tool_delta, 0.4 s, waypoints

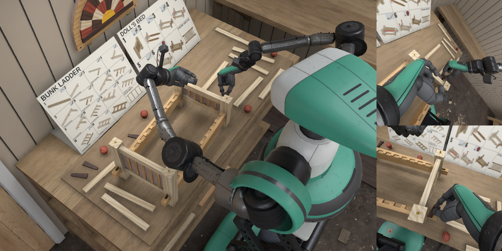R 147 1164 984, -5 88 -47, -78 27 57, 0, tips 17 36 124, 18 53 126, 6 45 63, -10 43 56, -22 41 51. L 30 1032 937, 93 37 -9, 11 -49 -87, 16, tips 17 -25 106, 17 -69 107, 6 -44 74, -9 -41 66, -21 -39 59. Base. Camera 1320, 0 82 58, 100 0 0

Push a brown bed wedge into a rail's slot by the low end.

R500484502473499487500t502514495i501486495m500500500r500499500l500500500 L500500500500500500499t499500500i500501500m500500500r500500500l500500500 B500500500
